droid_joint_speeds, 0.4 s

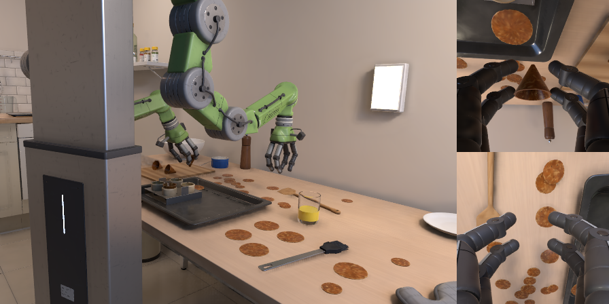R joints 15 -13 58 67 121 147 -53, 472 -300 120, 0 1 -100, -93 36 0, 36, tips 19 -26 147, 18 25 147, -18 26 147, -18 -26 147. L joints -22 -49 60 96 23 -92 -57, 429 72 118, 49 -13 -86, 28 96 2, 33, tips 18 25 146, 18 -25 146, -18 -29 147, -18 30 147. Torso joints 720. Base. Camera -678 -685 372, 87 45 -17, 47 -88 3

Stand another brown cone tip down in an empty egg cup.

[0.00, -0.01, 0.01, 0.00, 0.00, 0.00, 0.00, 0.72, 0.000, 0.000, 0.000, 0.000, 0.000, 0.000, 0.000, 0.000, 0.000, 0.000, 0.000, 0.000, -0.13, -0.03, -0.05, 0.06, -0.14, 0.14, 0.09, 0.73, 0.000, 0.000, 0.000, 0.000, 0.000, 0.000, 0.000, 0.000, 0.000, 0.000, 0.000, 0.000, 0.000, 0.000, 0.000, 0.000]
